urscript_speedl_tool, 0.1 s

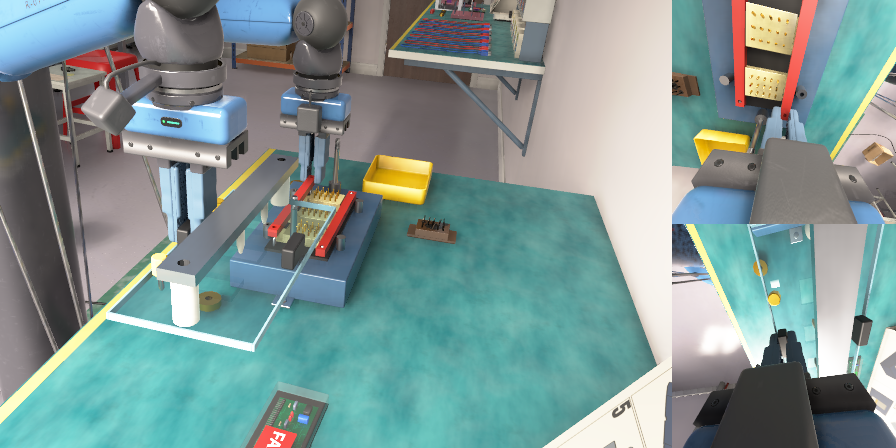R -118 263 492, 0 100 0, 97 0 -24, 11. L -13 348 852, 0 100 0, -97 0 24, 11. Base. Camera 425, 3 45 89, 100 -6 0

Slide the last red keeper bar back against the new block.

speedl(in_tool([0.000, 0.000, 0.000, 0.00, 0.00, 0.00]), a=5) # right
rq_move(255) # right
speedl(in_tool([-0.001, 0.003, 0.013, 0.00, 0.00, 0.00]), a=5) # left
rq_move(255) # left
set_base([0.000, 0.000, 0.00])
